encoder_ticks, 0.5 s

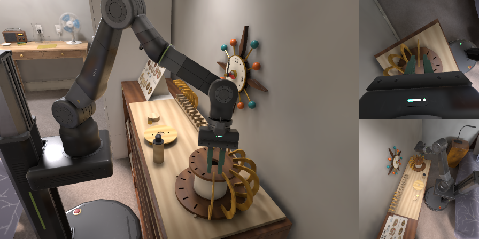R joints 33 41 76 -19 62 89, 464 -413 205, -12 -27 -96, -92 40 0, 20. Torso joints 469. Base. Camera 196 -855 655, 28 82 -49, 95 -31 4
2424,2512,2912,1831,2751,3063,20,469,0,0,2048

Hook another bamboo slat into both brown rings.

2280,2426,3036,1838,2687,2979,23,469,0,0,2048
